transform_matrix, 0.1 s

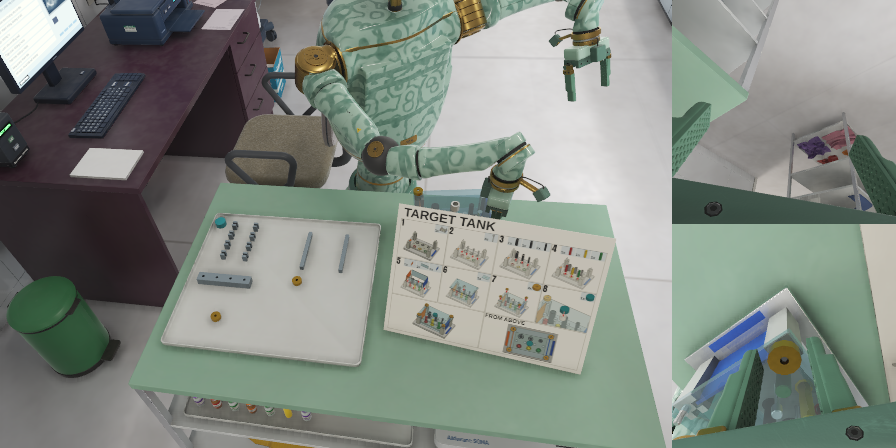R 582 -46 113, -2 -1 -100, 60 -80 -1, 35. L 428 378 231, 38 0 -92, 0 100 0, 110. Base. Camera 1189 -738 1056, -62 28 -73, 49 87 -8
right matrix: 0.802 0.596 -0.021 0.582 0.596 -0.803 -0.007 -0.046 -0.021 -0.007 -1.000 0.113; gripper: 0.035
left matrix: -0.923 -0.003 0.384 0.428 -0.004 1.000 -0.003 0.378 -0.384 -0.004 -0.923 0.231; gripper: 0.110
base: 0.000 0.000 0.000

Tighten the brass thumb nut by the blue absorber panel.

right matrix: 0.634 0.773 -0.019 0.583 0.773 -0.635 -0.012 -0.046 -0.021 -0.007 -1.000 0.113
